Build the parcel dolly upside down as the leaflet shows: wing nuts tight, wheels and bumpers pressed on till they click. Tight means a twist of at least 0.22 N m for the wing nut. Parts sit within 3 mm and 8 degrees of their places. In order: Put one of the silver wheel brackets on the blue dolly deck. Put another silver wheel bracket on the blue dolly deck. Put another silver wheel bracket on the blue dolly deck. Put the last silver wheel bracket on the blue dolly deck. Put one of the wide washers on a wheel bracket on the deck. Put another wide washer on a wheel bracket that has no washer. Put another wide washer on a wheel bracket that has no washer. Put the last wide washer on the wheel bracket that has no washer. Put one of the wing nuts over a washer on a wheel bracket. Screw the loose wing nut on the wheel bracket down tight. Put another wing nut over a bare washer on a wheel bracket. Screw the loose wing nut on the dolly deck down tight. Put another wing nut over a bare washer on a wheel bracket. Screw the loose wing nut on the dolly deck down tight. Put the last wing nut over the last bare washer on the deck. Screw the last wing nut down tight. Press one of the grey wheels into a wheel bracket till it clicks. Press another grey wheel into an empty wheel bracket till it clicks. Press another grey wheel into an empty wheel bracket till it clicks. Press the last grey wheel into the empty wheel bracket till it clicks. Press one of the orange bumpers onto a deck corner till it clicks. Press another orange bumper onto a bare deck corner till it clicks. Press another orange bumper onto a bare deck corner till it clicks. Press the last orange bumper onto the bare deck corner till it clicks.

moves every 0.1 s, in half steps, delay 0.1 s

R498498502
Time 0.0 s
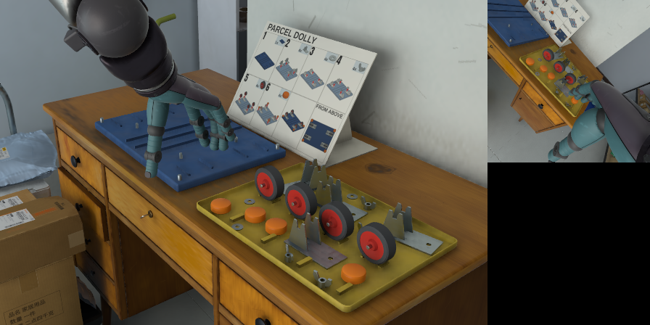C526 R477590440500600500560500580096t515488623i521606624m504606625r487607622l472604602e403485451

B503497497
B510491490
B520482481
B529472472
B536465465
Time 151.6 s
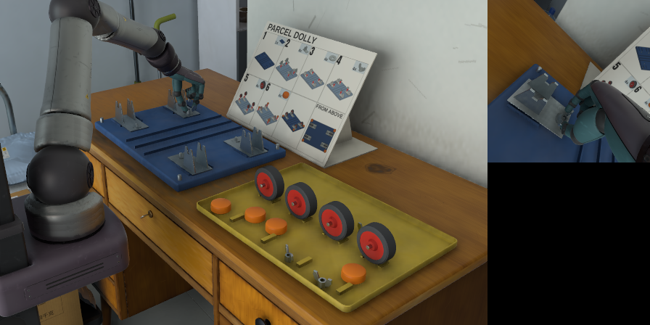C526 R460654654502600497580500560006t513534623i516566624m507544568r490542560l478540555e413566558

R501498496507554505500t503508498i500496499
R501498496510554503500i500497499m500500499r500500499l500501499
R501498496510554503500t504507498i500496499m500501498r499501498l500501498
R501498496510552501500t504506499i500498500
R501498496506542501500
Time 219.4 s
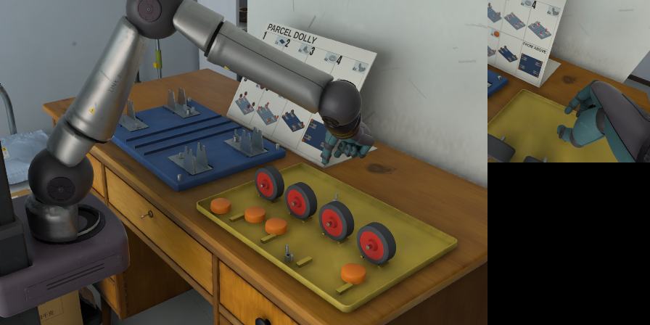C526 R546634532477591534576495564012t515526624i516562625m506544574r490540566l478539559e461554507

R496492497474542484500t499501501i499505502m500500501r500500501
R496496497474542486500t499500500i500503501r500500501
R498498498473542488500t500500501i500503500
R498500498473542490500
R500500500471542490500e451492546
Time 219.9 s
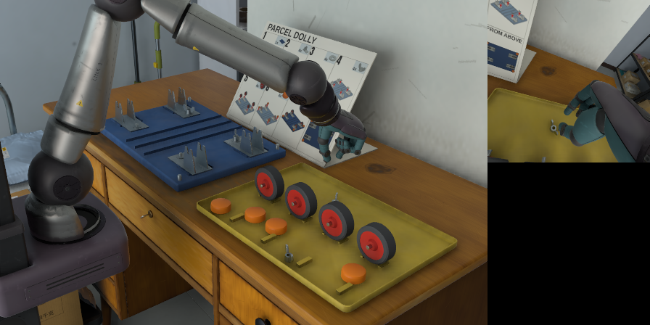C526 R546634531494597521591497541008t515530624i516561625m506544574r490540566l479539559e447548512

R500502500471542492500
R500504500471542494500
R500508500470542496500
R502512500470542498500
R502516500470542498500
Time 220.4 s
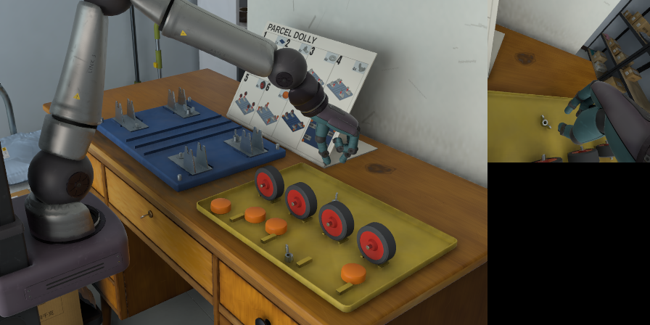C526 R547635530501600503599499513009t515530625i516563625m506544574r490540566l479539559e439548523

R504520499470542500500
R504528499469542502500
R504542501471542504500
R504560501473540504500
R502570498479530503500
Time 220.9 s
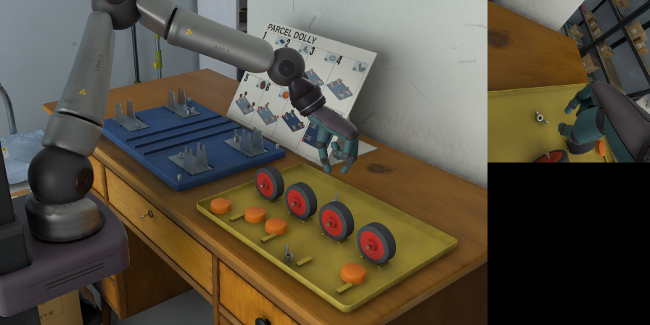C526 R548641530497598483599500485009t515530625i516563625m506544574r490540566l479539559e437560547

R502570498485520504500e521578567
R501552496
R498530498496506501500
hold
R498502498
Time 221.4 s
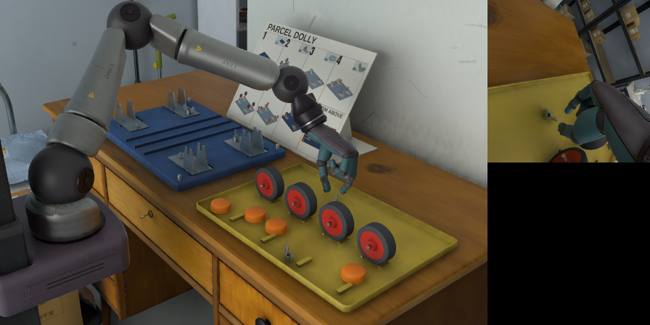C526 R548652530493597475596500473009t515530625i516563625m506544574r490540566l479539559e441573560

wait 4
R501500496
hold
hold
R500498498
hold
hold
R500508498
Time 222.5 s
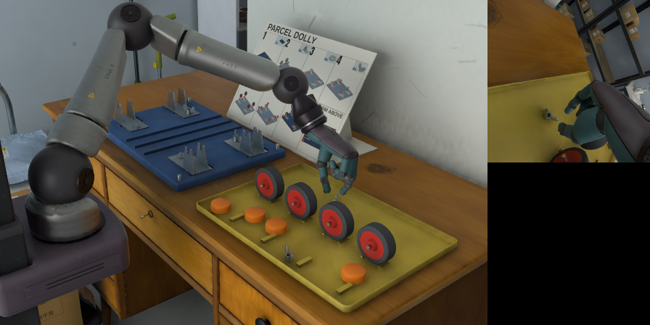C526 R548652529493597475596500473009t515530625i516563625m506544574r490540566l479539559e441574560

R501518496502502500500
R501528496
R499534496
R498534498
R498528498
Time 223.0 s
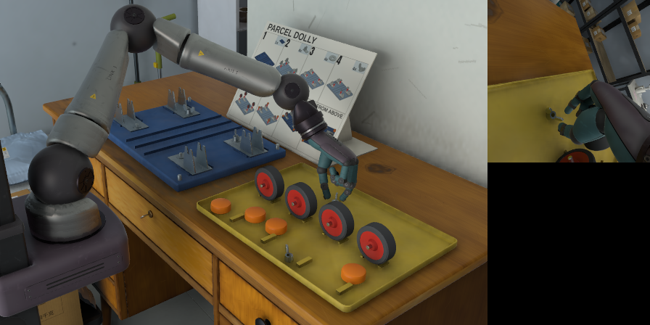C526 R548656529492597476596500472009t515530625i516563625m506544574r490540566l479539559e442575560

R500518498
hold
hold
hold
Rt500507499i500497500
hold
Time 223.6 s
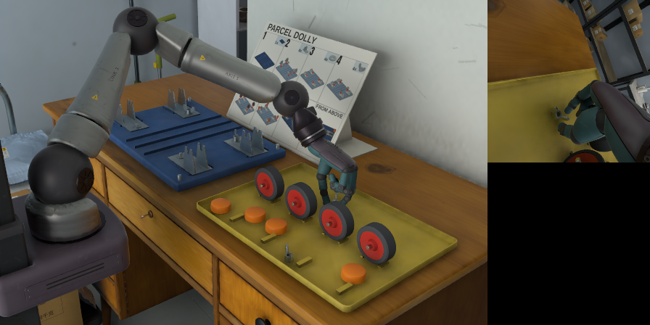C526 R548659529492597476596500472009t515530625i516563625m506544574r490540566l479539559e443577561

Rt500506500i500497501
Rt500504500i500496500
Rt500504500i501495500
Rt500504500i501494500
Rt500504500
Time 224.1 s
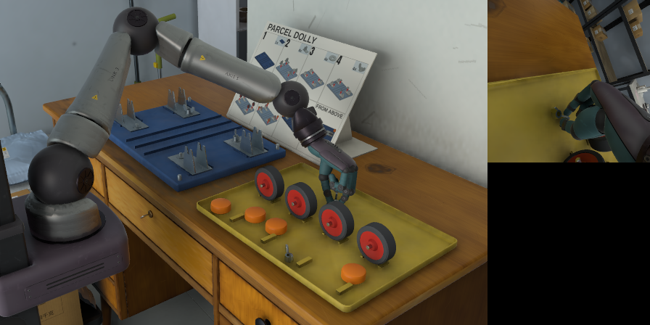C526 R548659529493597476596500472000t515539624i516558625m506544574r490540566l479539559e443577561

Rt500501499i500498499
Rt501505497i501494497m500500499r500500499l500500499
Rt501510496i502490496m500500497r500500497l500500497
Ri501491497
Rm500500497r500500497l501500497
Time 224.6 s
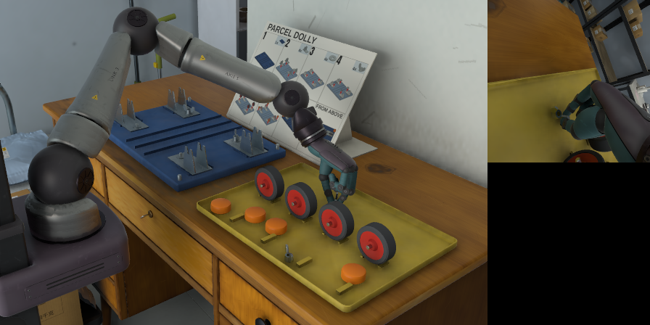C526 R548659529493597476596500472000t516540624i517555625m506544573r490540565l479539558e443577561

Rm500500497r500500497
Rt501508497m500500497r500500497l501501498
Rm500500497r500500497l500500498
hold
Rm500500497r500501497l500500498
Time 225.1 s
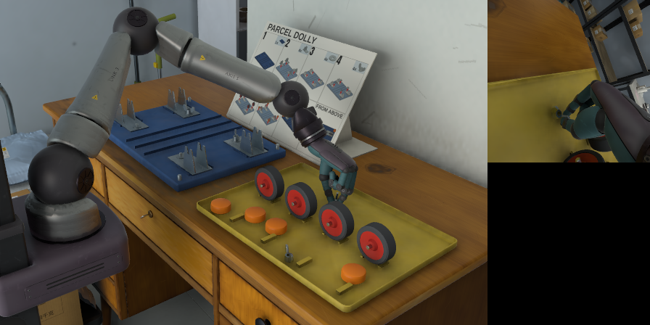C526 R548659529493597476596500472000t515541624i516555625m507544568r490540559l479539554e443577561

R498494498
R498474498m500500497l500501498
R496448499
R487412506500492498500m500501498r499501499l500501499
R476388513500482498500
R461386519500468498500
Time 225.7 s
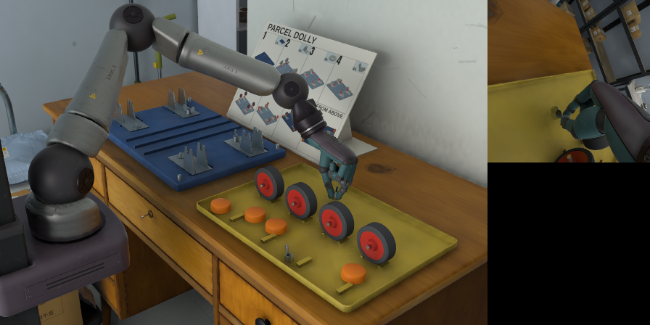C526 R548653529493597476596500473000t515541624i516555625m507545564r490541557l479541551e441574560

R450400526500458500500m500500499r500502499l500501500
R444424529500452500500
R441446530500450500500
R439464532500448498500
R439474532500448498500
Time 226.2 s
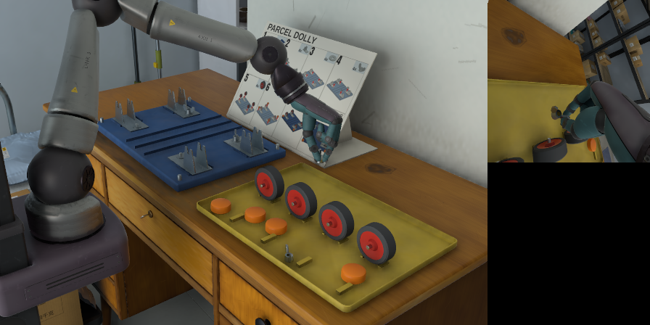C526 R539634535501597475600499499000t515541624i516555625m507545563r490543556l478542551e426557547

R439484532500448498500
R439490532500448498500
R439496534502448498500
R437498534502448500500
R433498535502448500500
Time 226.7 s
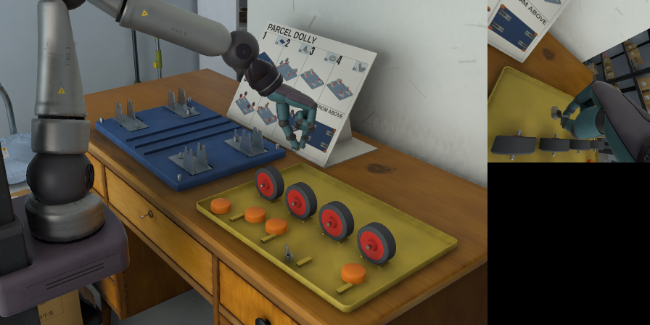C526 R527631542511597477594497534000t515541624i516555625m507545563r490543556l478542551e417546527

R428498537502448498500
R424498540502448498500
R417500545502448498500
R406500552502448498500
R395500558502448498500
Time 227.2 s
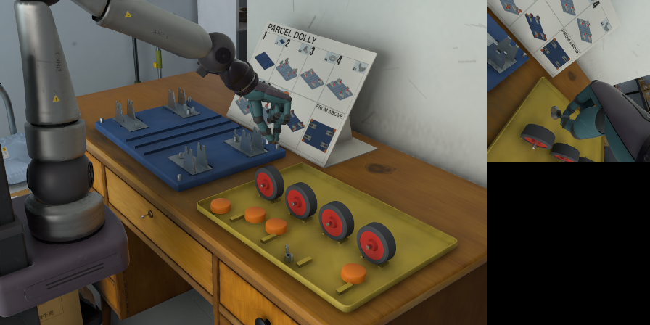C526 R514631550519597483576496565000t515541624i516555625m507545563r490543556l478542551e414540505

R384500565504452499500
R377498570504460499500
R373498574504470499500
R371502573504480499500
R371514573504486499500
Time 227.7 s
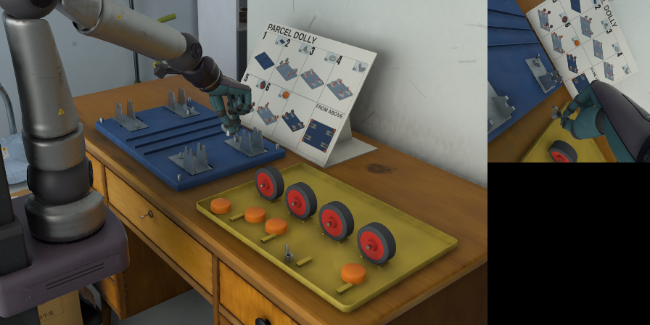C526 R492631564525597492552494585000t515541624i516555625m507545563r490543556l478542551e417541483

R375530572
R390558564502492500500
R410582552502494500500
R437592536
R461584521
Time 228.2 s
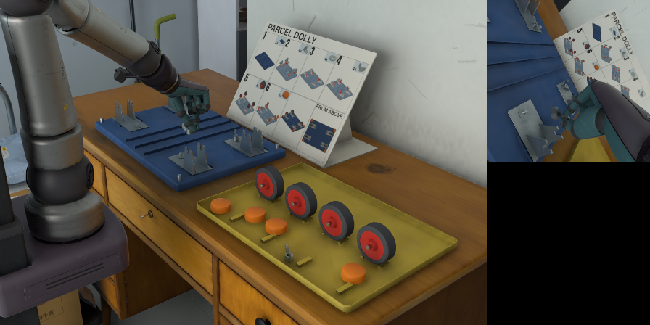C526 R469638577527596495546492588000t515541624i516555625m507545563r490543556l478542551e415540488

R481558507
R492532501
hold
R498502498502500500500
R500500498
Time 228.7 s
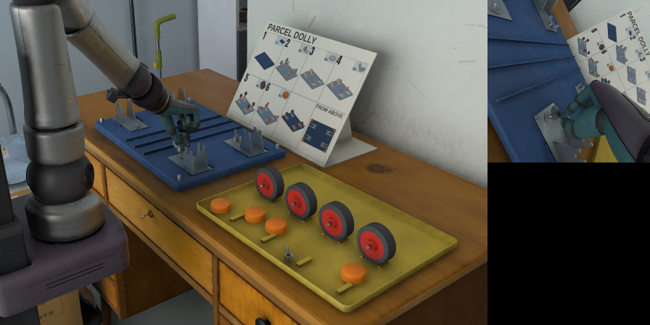C526 R464650580526596496545492589000t515541624i516555625m507545563r490543556l478542551e415540498

hold
hold
hold
hold
R501502496501500506500
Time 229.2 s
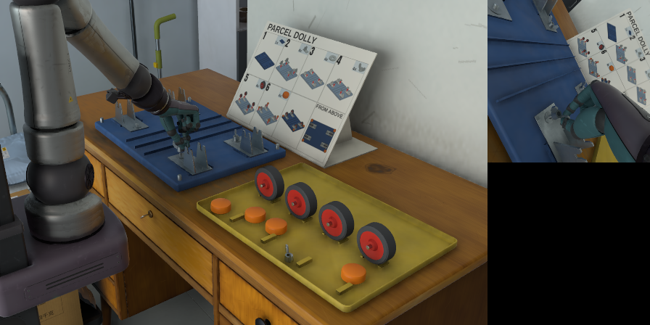C526 R464650580526596496545491589000t515541624i516555625m507545563r490543556l478542551e415540499

R503504494505500511500
R503508494
R503510496
R500514498
R500514498
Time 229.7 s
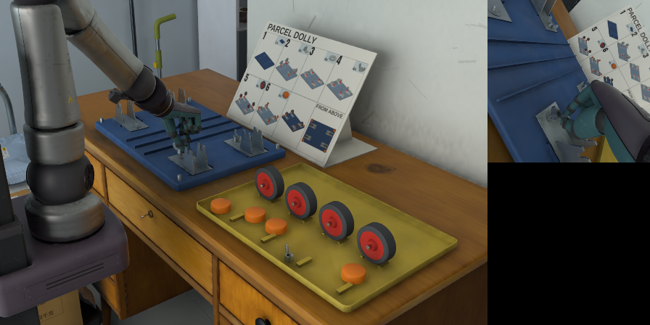C526 R464651580522598498546492589000t515541624i516555625m507545563r490543556l478542551e415540499

R500512498t501508498i502490497
hold
R500498498
hold
hold
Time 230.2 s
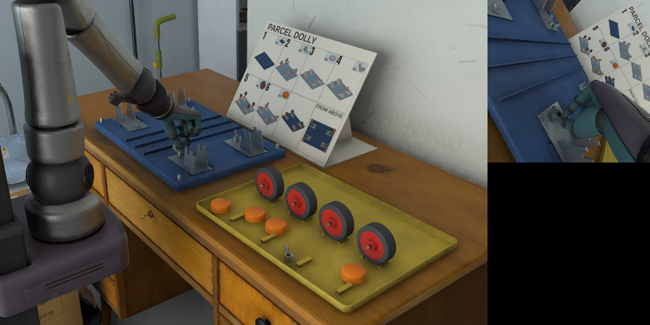C526 R464652580522598498546491589000t515541624i517555626m507545563r490543556l478542551e416540501

R500500498
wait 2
Rt501507498i501493497
Rt500503499i500497499
Rt500499500i500501500
Rt500497500i500503500
Rt500495500i500505500
Rt500493500i499506500m500500502r500500503l500500502
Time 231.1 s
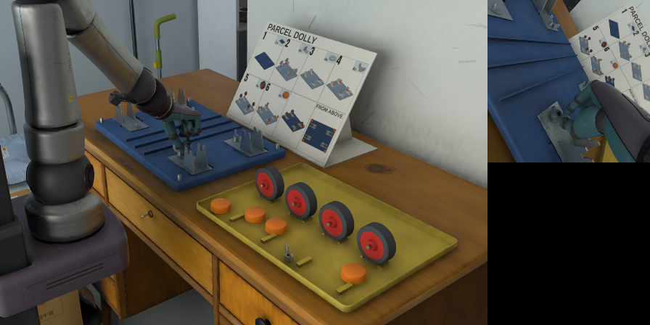C526 R464653580522598498546492589000t515539624i517557626m507545563r490543556l478542551e415540501

Rt500495500i499504500m500499507r500497506l501498505
Ri499501500m500499505r500499504l500499503
R500498498500502500500m500499507r500498504l501498505
R499498496500514500500m499500505r500498503
R497498495500528500500m499500505r500498503
